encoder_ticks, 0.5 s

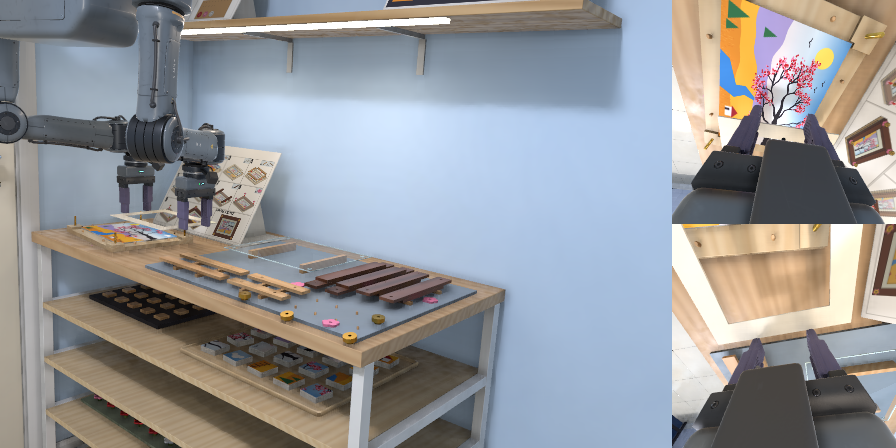R joints -11 3 -16 102 -48 -90 -14, 311 -103 84, 0 1 -100, 98 -21 0, 62. L joints -7 3 -21 99 30 -90 70, 366 159 85, 0 -1 -100, 98 -21 0, 62. Torso joints 619. Base. Camera -944 -1150 402, 88 44 -18, 46 -89 6
1922,2084,1865,3206,1505,1025,1891,62,1963,2077,1809,3169,2385,1019,2839,62,619,0,0,2048

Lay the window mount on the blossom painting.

1920,2075,1870,3207,1501,1034,1885,62,1959,2064,1814,3171,2382,1019,2834,62,619,0,0,2048
